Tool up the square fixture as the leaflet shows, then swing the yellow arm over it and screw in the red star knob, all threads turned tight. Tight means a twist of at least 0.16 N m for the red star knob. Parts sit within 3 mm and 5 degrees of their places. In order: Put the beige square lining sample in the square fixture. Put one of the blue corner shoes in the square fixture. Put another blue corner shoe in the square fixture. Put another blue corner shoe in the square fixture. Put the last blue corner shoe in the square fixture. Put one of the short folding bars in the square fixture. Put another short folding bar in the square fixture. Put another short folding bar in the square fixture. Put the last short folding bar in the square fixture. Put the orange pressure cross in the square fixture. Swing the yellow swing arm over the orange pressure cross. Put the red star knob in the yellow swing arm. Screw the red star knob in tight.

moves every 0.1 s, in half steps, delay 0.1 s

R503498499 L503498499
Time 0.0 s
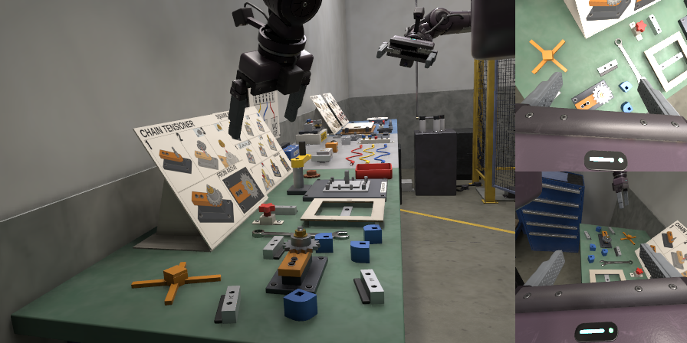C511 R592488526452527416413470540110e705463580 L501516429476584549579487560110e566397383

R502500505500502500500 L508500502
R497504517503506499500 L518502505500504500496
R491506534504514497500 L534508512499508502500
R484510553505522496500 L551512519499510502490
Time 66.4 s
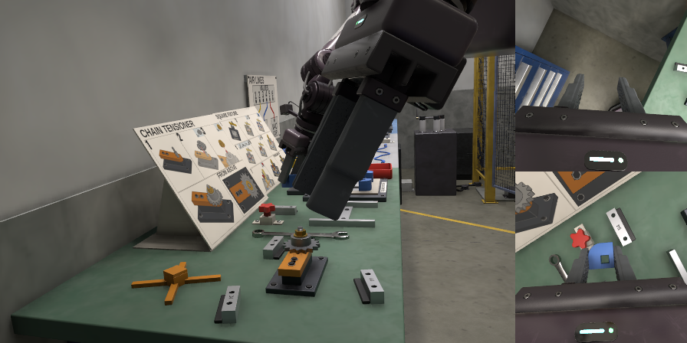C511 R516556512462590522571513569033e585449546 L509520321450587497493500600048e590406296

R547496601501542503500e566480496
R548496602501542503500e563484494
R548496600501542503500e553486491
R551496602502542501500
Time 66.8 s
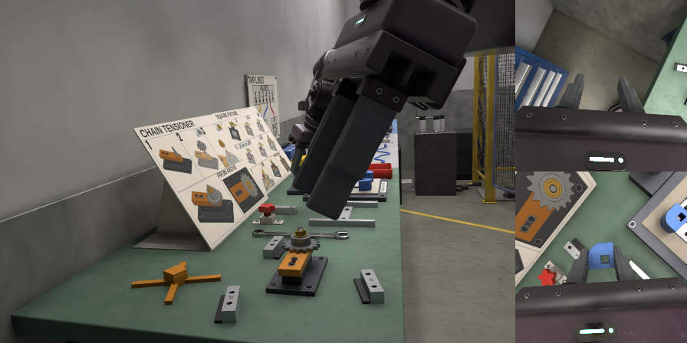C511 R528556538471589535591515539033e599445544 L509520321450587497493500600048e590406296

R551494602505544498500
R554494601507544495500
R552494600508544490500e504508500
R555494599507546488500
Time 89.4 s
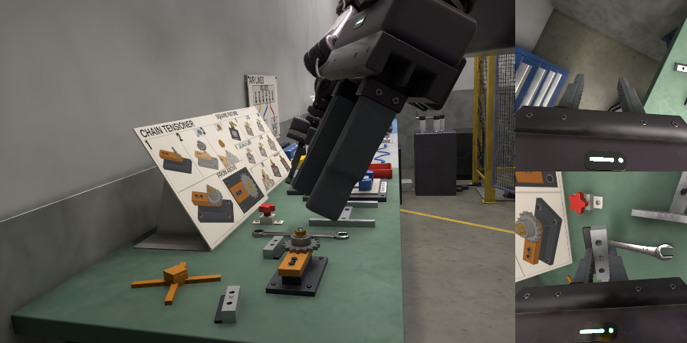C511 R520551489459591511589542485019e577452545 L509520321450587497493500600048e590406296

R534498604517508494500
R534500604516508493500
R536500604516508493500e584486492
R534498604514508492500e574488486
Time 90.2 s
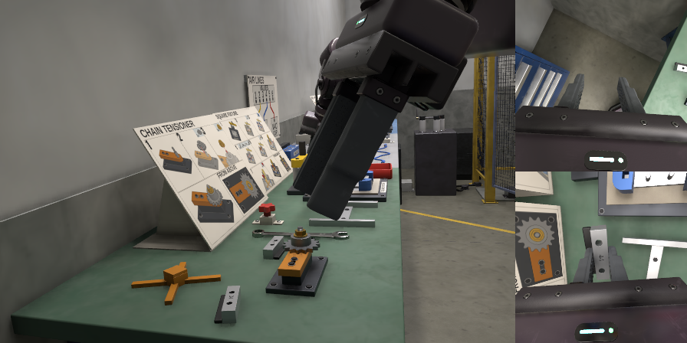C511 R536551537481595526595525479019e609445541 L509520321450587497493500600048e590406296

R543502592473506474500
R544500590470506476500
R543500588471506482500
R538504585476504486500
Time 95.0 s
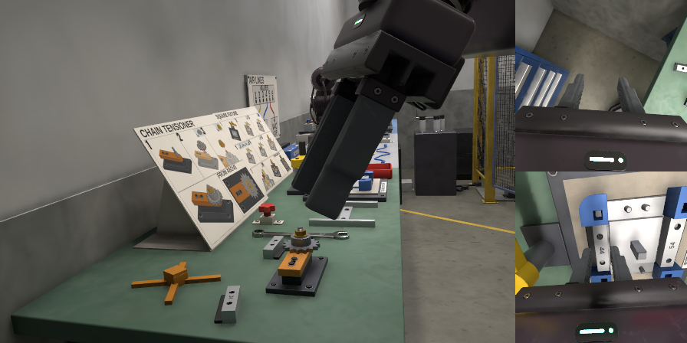C511 R549565567500600500595500470026e602446543 L508520321450587497493500600048e590406296

R473452425510496506500
R463474413521496512500
R459490409527496517500e514502496
R457496408530494521500e499508502
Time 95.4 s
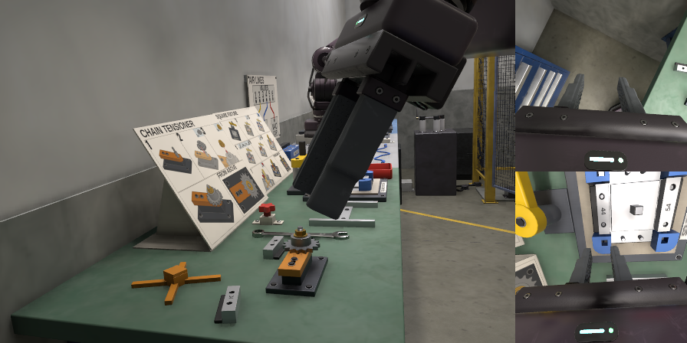C511 R542557551493599512596510473026e608445542 L509520321450587497493500600048e590406296

R458496406527494526500e488504505
R458496403521494528500e475508509
R459496404511494525500
R460496403503494520500
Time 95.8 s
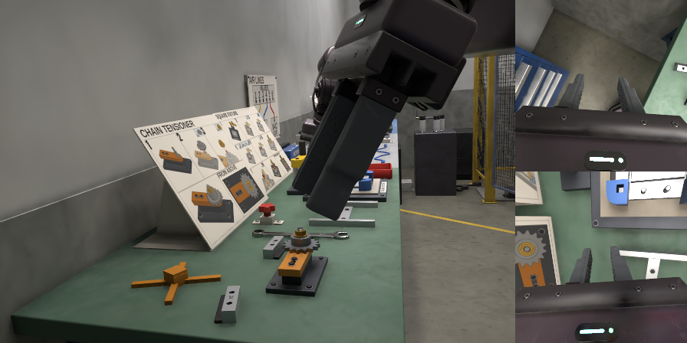C511 R531556527472591529592534482026e602446543 L509520321450587497493500600048e590406296

R461498401494494515503
R460498398487492511500
R460498398484490507500
R463498397484490507500
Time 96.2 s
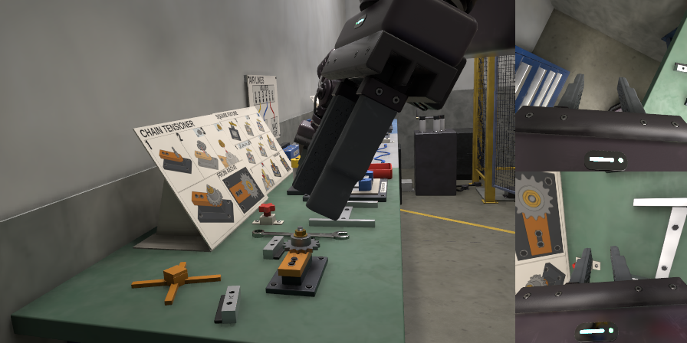C511 R523556507463590522590541484026e586450546 L508520321450587497493500600048e590406296

R463498397484492507500
R463498397483492506500
R463498397484492505500
R463500397485492503500
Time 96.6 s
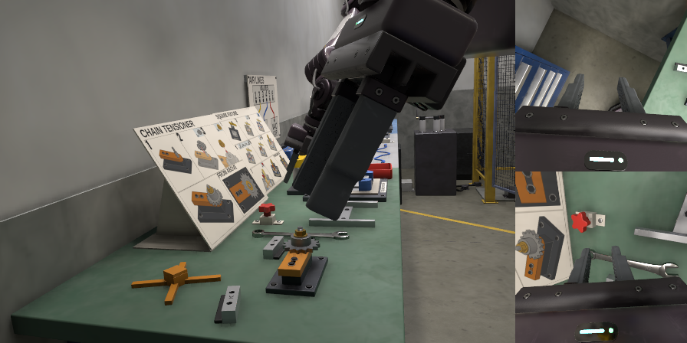C511 R515556484458590508589543484029e566455543 L509520321450587497493500600048e590406296

R463500397483492502500e401516464
R465498398483492502500
R465496398486492501500
R467498399488492500500
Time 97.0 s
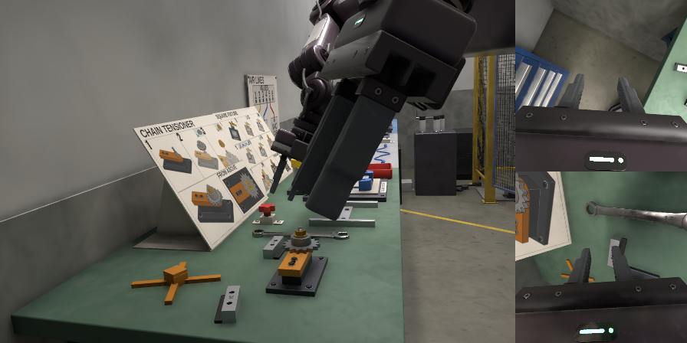C511 R505556459456590494589543484029e545459533 L508520321450587497493500600048e590406296

R467498399488492498500
R468498400490492494500e425516429
R468500400494492485500e420512412
R469500403503494474500e418510393
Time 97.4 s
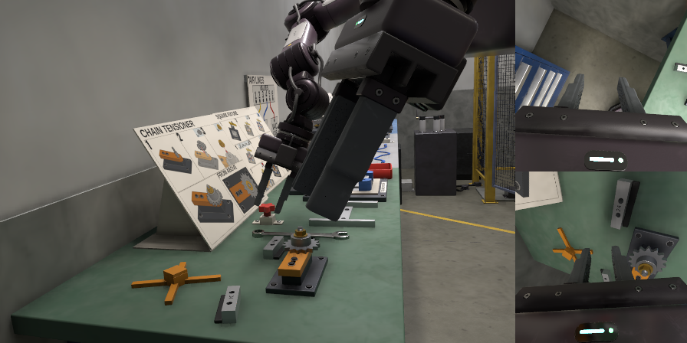C511 R498556439460590485591538487029e528463517 L509520321450587497493500600048e590406296

R473500405509496466503e424508378
R474500406514496462500e433500365
R473500408516494463500
R475500409517494469500
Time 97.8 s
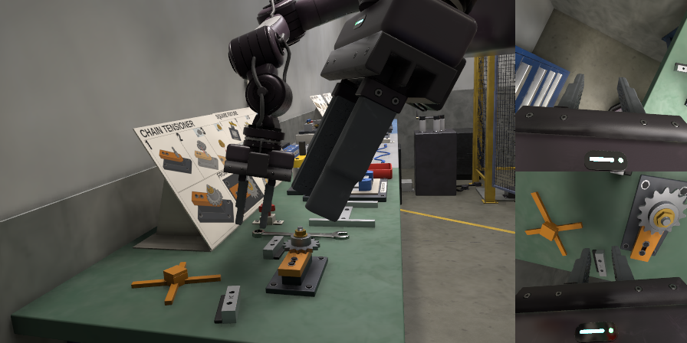C511 R491556417486599492599514492032e513464487 L508520320451587497493500600048e590406296

R478510417513496477500
R481526432506498490500
R485538457502498497500
R492544482
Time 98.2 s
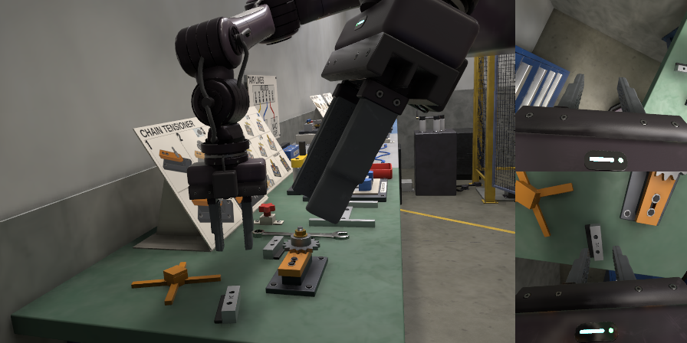C511 R486561399501600500600499496032e512467463 L509520320450587497493500600048e590406296

R496538495
R500526500
R500514500
hold
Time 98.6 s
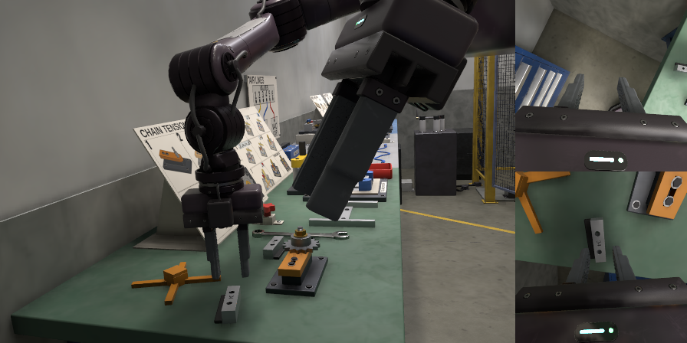C511 R485568398501600500600499496032e514470459 L509520320450587497493500600048e590406296

hold
hold
R503498504
R503502504
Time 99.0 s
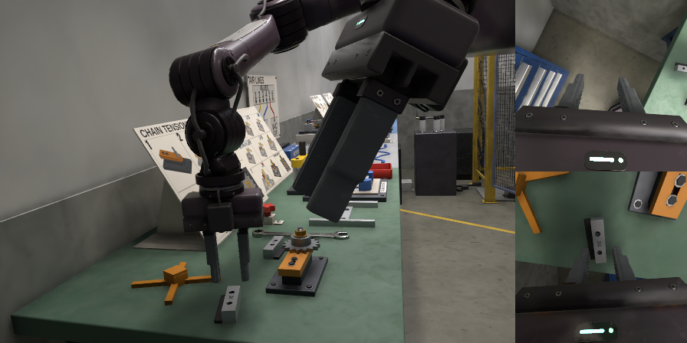C511 R485568397501600500600499496032e514470459 L509520320450587497493500600048e590406296

R501508503
R500518504
R500528504501500503500
R500532504
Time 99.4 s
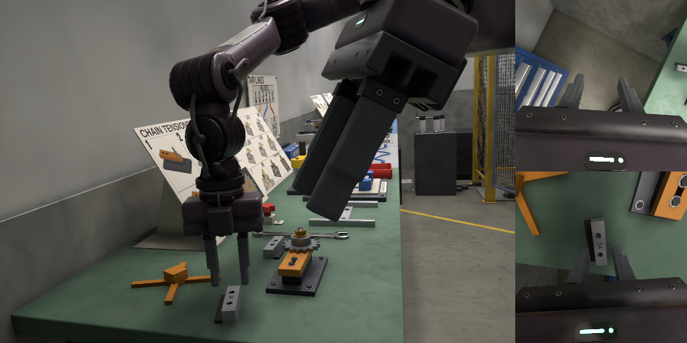C511 R485572398500600500600500496032e515472458 L509520320450587497493500600048e590406296

R501532503
R501524503
R501514503
R503508502
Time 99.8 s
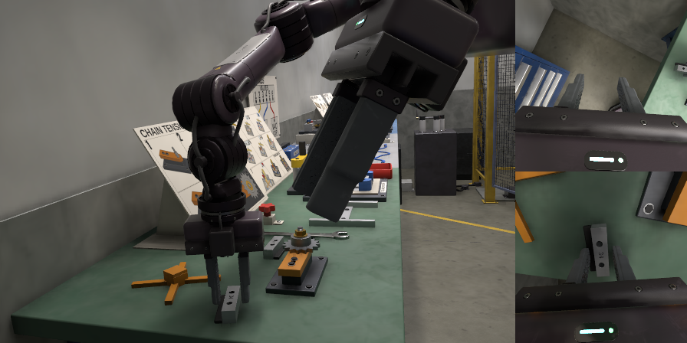C511 R484578398499600500600501496032e516475456 L509520320450587497493500600048e590406296

hold
hold
R503498504500500500475
hold
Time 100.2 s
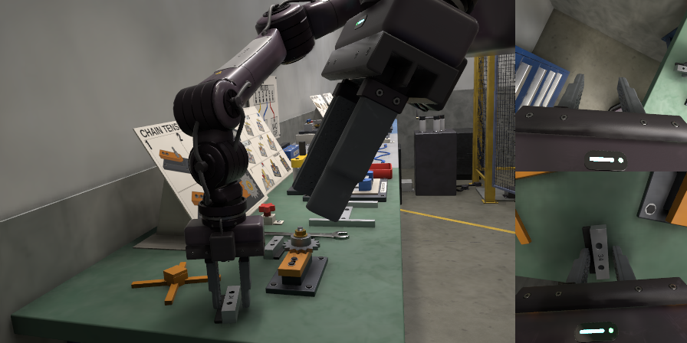C511 R485579398499600500600501496032e516476456 L509520320450587497493500600048e590406296

hold
hold
hold
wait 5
R504498505
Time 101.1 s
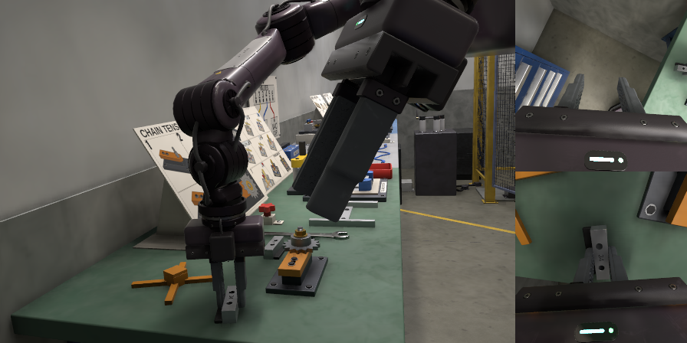C511 R485579398500600500600500496019e516476456 L509520320450587497493500600048e590406296

R503498506
hold
hold
hold
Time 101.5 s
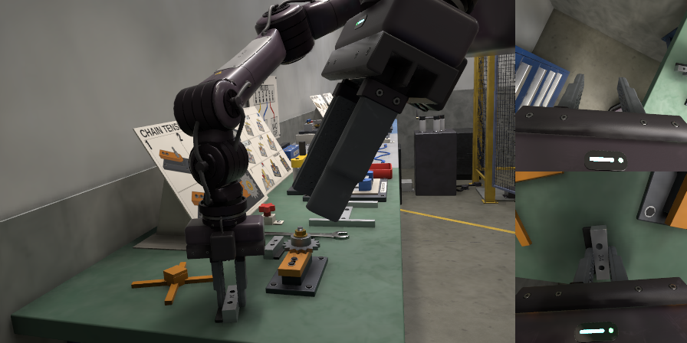C511 R485579399500600500600500496019e516476457 L509520320450587497493500600048e590406296

R502488501
R503474504
R503452506
R504436514497498501500e484466530
R505432540498492503500e481458558
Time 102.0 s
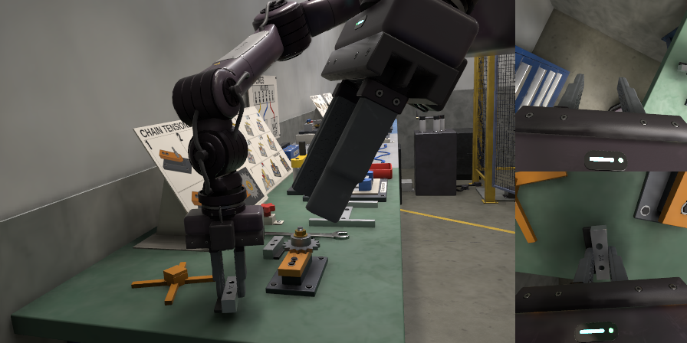C511 R485570400499600500600501496019e513471462 L508520320450587497493500600048e590406296

R510438569496486507500e485460592
R509460592491482516500
R507480602487478527500
R511488604489478537500
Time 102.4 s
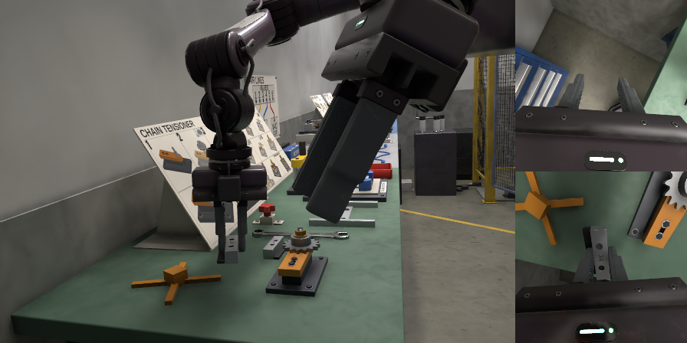C511 R486561418486599493599514509019e514464489 L508520320450587497493500600048e590406297

R513488601493478542500
R518490599498478540500e560480618
R523490602506480535500e565474605
R529490605513482526500
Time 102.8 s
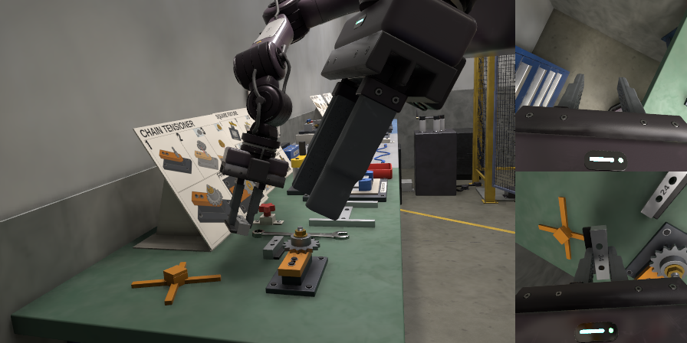C511 R489559438462592487589540523019e527459517 L509520321450587497493500600048e590406296

R533492605520482513500
R536494604524482506500
R541496603524482502500
R544496602526482498500e581492556
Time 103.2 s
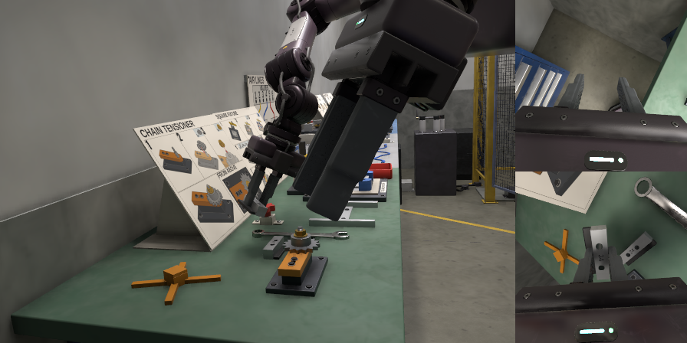C511 R497557464454589496579543544019e543455533 L508520320450587497493500600048e590406296

R547494601527482497500e591498550
R548494602527484497500e596494546
R548494602528484495500
R552494600527482492500
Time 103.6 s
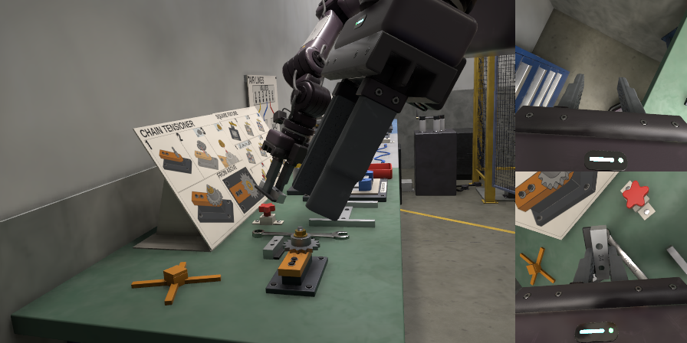C511 R507556487457590509574529561019e565453543 L509520321450587497493500600048e590406296

R552494600528482490500
R555494599526482489500
R559494596526482487500
R560494593523482483500
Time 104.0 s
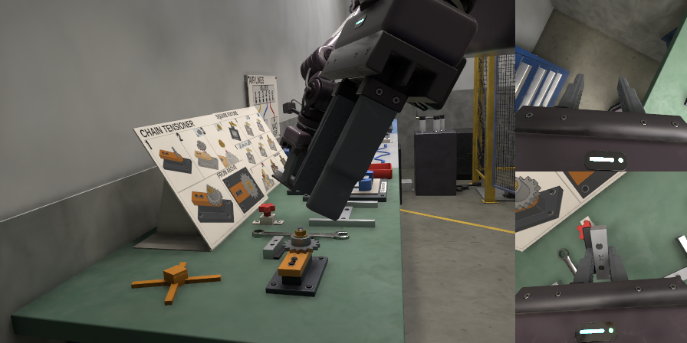C511 R518555506462590520567512573019e588450545 L509520321450587497493500600048e590406296

R564494590517482477500
R568494588507482472500
R573496584496482466500e565486486
R578498578486480463500e555490483
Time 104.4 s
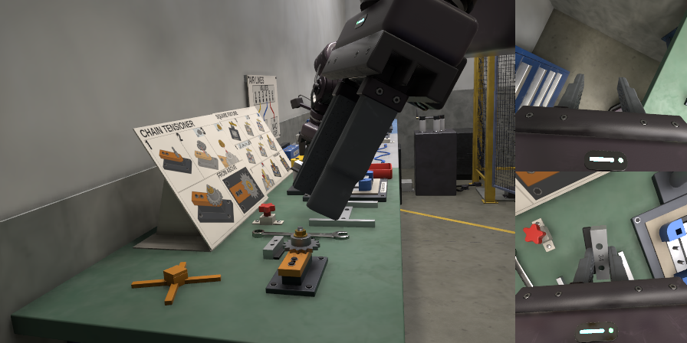C511 R534554529479595522554492584019e605446543 L509520321450587497493500600048e590406296

R581496572478478465500e545488484
R582496571474478472500
R577498568477480480500
R566514559485482490500
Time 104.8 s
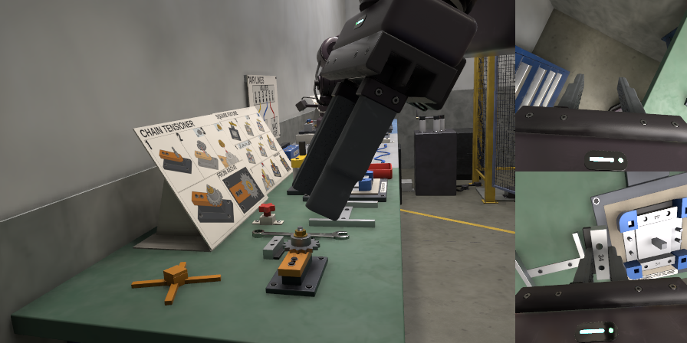C511 R552553545498600503538498593019e614442539 L509520321450587497493500600048e590406296

R550532546493486496500
R531542526498492499500e491508504
R514544512500496500500e482514508
R505532503e484512507
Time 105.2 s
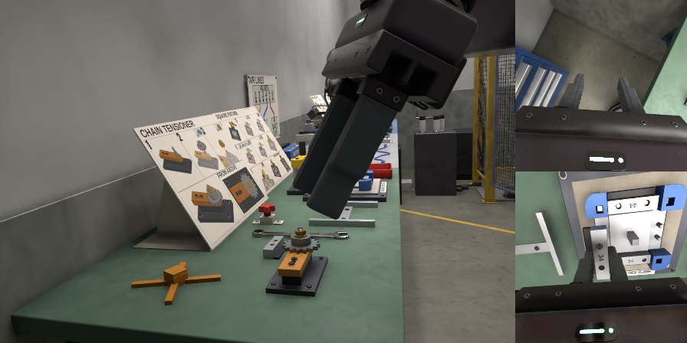C511 R559562552500600499531501595019e612443540 L509520321450587497493500600048e590406296

R503518499
R501508498
hold
hold
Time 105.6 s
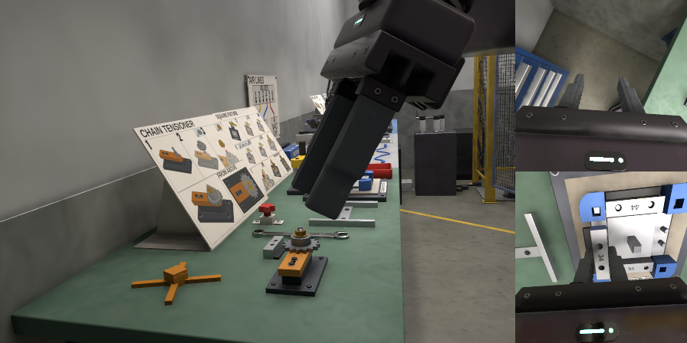C511 R559565552500600499531501595019e611444541 L509520321450587497493500600048e590406296

hold
hold
R502498497
R501498494
hold
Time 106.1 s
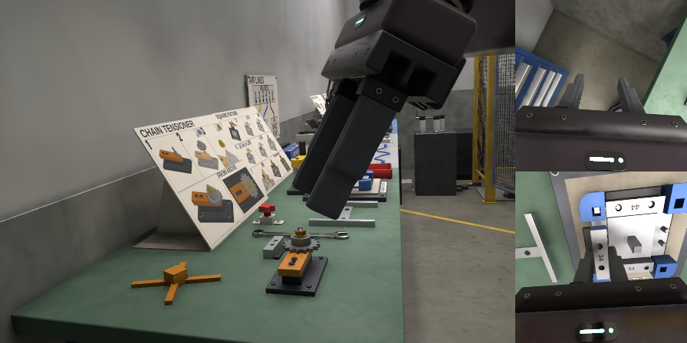C511 R559565551500600499531500595019e611444541 L509520321450587497493500600048e590406296

hold
hold
R499500502500498500500
R495504504
R496510503
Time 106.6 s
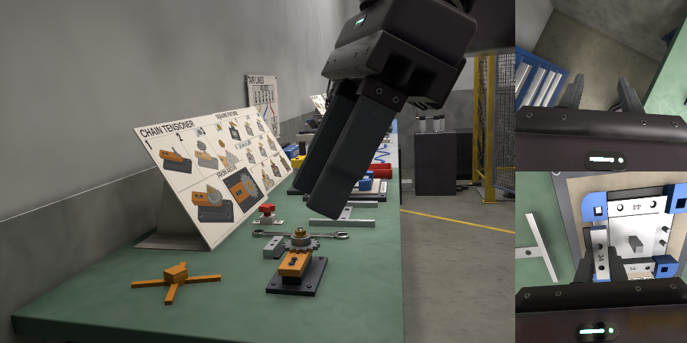C511 R558566552500600499530501595019e610444541 L509520321450587497493500600048e590406296

R500516500502500501500
R501518498
R504518497
R503516499
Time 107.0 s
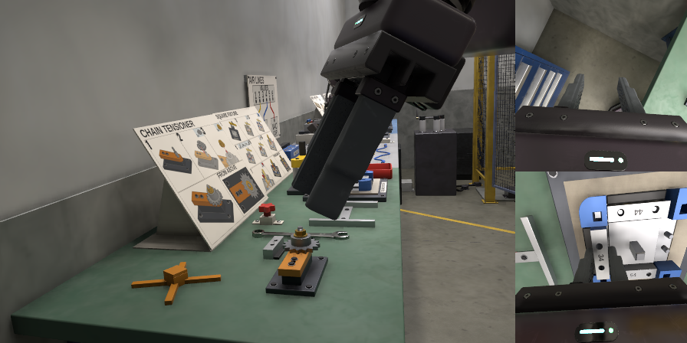C511 R558570552500600500530500595019e607445542 L509520321450587497493500600048e590406296

R503516499
R501514498
R501512498
hold
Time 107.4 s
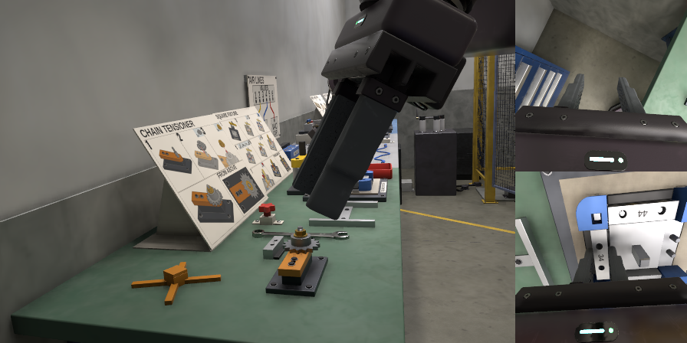C511 R558574552500600500530500595019e604446543 L509520321450587497493500600048e590406296

hold
R503500499500500500510
R503500499500500500508
hold
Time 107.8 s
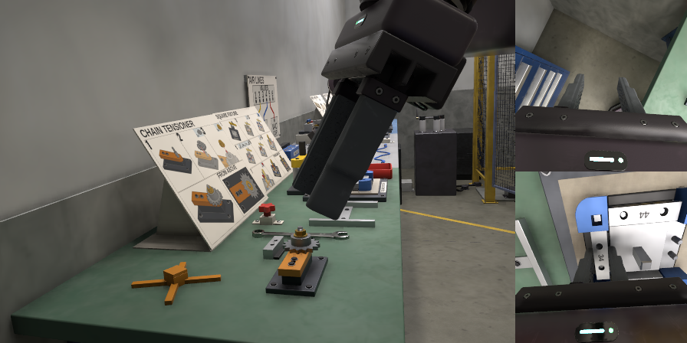C511 R558574552500600500530500595020e604446543 L509520321450587497493500600048e590406296

hold
R501496498
R501488498
R501476498e522498494
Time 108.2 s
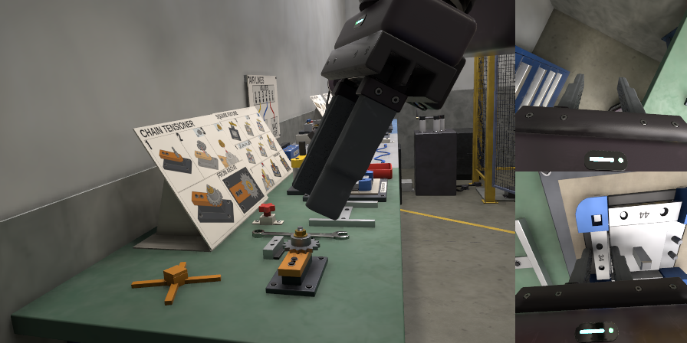C511 R558573552500600500530500595027e605445543 L509520321450587497493500600048e590406296

R502456497499498502500
R497438489501496503500
R483436465504484505500
R465444439510472508500e524488490
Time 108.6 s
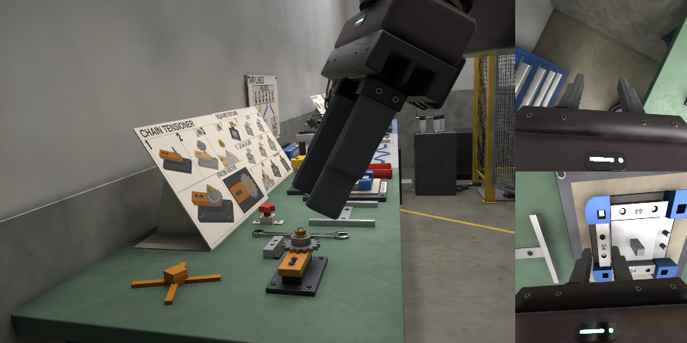C511 R556561548498600501524499597027e613442540 L509520321450587497493500600048e590406296

R451464423517464511500e512498495
R444484416525460516500
R445494417529460518500
R444494416531460519500
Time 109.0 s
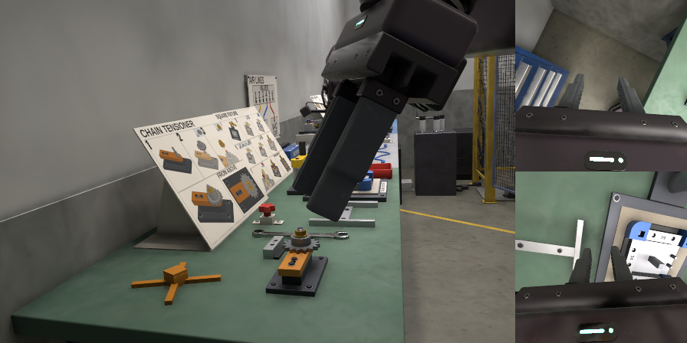C511 R542556528482597519493480598027e611442540 L509520321450587497493500600048e590406296

R447496414527460517500e443518521
R446496413522460514503e430526519
R447496411514460512500
R448498407505460507500
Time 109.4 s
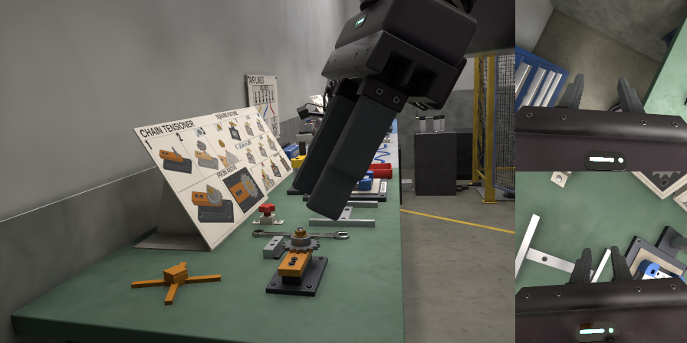C511 R531556511467591524469465589027e596447545 L509520321450587497493500600048e590406296

R448498407497458501500
R450498404490456497500
R451500402483456493500
R454500401479456488500
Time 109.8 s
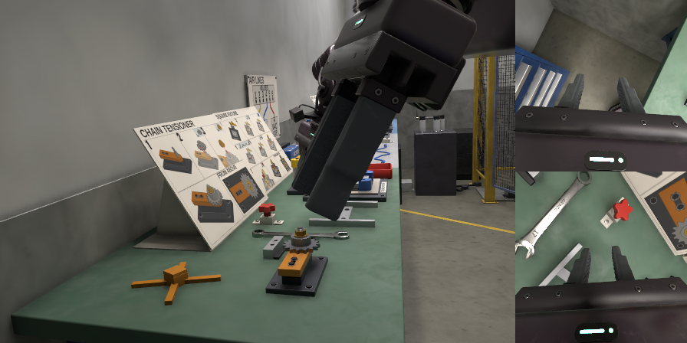C511 R518556487464593503438474574030e577452545 L509520321450587497493500600048e590406296

R456498402476454485500
R457498401473454483500e416506483
R457498401472454484500e413504472
R458502406475456488500e415506467
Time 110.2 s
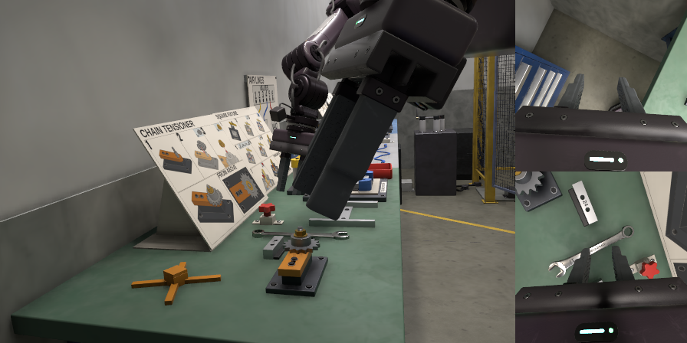C511 R510556467477595478416493553030e559454541 L509520321450587497493500600048e590406296

R465518419482464492500
R472532439489472499500
R484540463495482502500
R495542484497492501500
